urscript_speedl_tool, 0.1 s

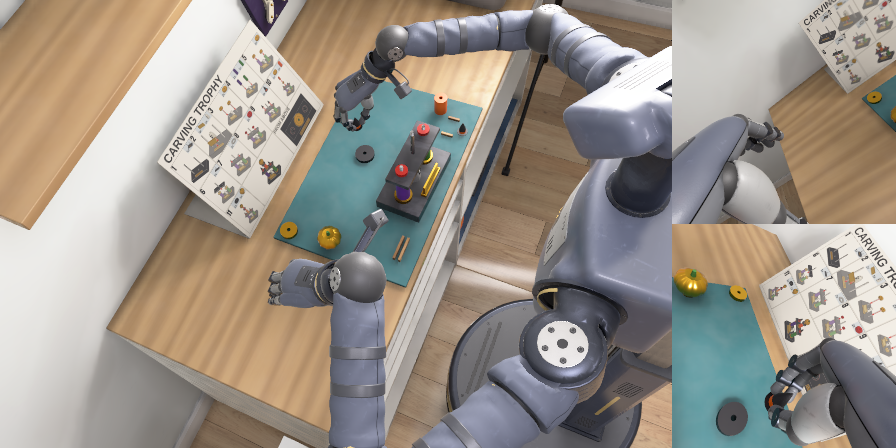R -108 1172 862, -1 100 1, -95 0 -32, 9, tips 15 36 124, 23 60 125, 6 59 125, -10 42 56, -22 41 51. L -161 953 362, 0 100 0, 91 0 -41, 96, tips 15 12 123, 21 -106 124, 4 -106 125, -13 -107 122, -28 -104 102. Base. Camera 2114, -12 88 45, 99 13 0

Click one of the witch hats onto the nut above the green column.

speedl(in_tool([0.126, -0.155, -0.115, 0.00, 0.00, -0.55]), a=5) # right
rq_move(255) # right
set_thumb([0.000, 0.000, 0.000]) # right
set_index([0.000, 0.000, 0.000]) # right
set_middle([0.000, 0.000, 0.000]) # right
set_ring([0.000, 0.000, 0.000]) # right
set_little([0.000, 0.000, 0.000]) # right
speedl(in_tool([0.000, 0.000, 0.000, 0.00, 0.00, 0.00]), a=5) # left
rq_move(0) # left
set_thumb([0.000, 0.000, 0.000]) # left
set_index([0.000, 0.000, 0.000]) # left
set_middle([0.000, 0.000, 0.000]) # left
set_ring([0.000, 0.000, 0.000]) # left
set_little([0.000, 0.000, 0.000]) # left
set_base([0.000, 0.000, 0.00])
